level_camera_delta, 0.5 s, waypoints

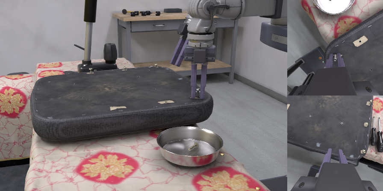R 114 266 1157, -42 88 -22, -47 0 88, 22. L 150 294 875, 0 100 0, -99 0 17, 12. Camera 378, 0 32 95, 100 1 0

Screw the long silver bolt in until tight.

R500500500 L500500500499630499496
